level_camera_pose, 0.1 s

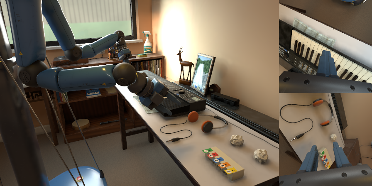R 106 288 647, 73 64 24, 65 -76 6, 40. L -87 267 1234, 23 93 -30, -46 37 80, 0. Base. Camera 462, -2 33 94, 100 5 0
R527572412573564524565424506040 L478567559523593470454537580000 B500500500

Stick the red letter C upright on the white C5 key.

R531574402578557526557419509040 L484567557523591466433541562000
